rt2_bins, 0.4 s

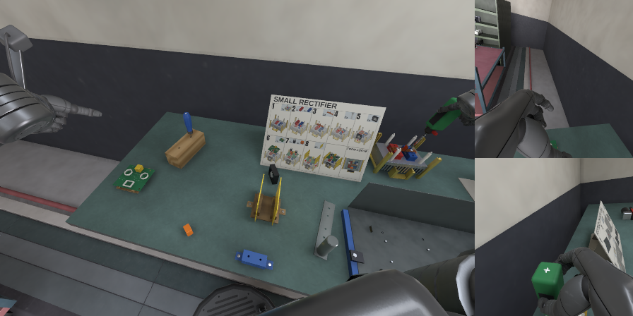R 384 -864 283, 65 -31 -70, -40 -92 3, 37, tips 19 18 124, 24 70 125, 6 69 125, -10 43 56, -22 42 51. L 541 250 382, 69 -33 -65, -42 -91 1, 54, tips 15 1 125, 15 -92 126, 6 -43 72, -10 -40 64, -21 -39 58. Base. Head -16 47. Camera 59 -17 634, 66 -19 -73, -27 -96 0

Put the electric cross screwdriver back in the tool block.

0 128 128 130 129 128 127 197 127 128 128 128 128 128 128 129 129 128 128 128 128 128 128 128 128 128 128 128 128 113 128 128 128 128 128 128 128 128 128 128 128 128 128 128 128 128 128 128 128 128
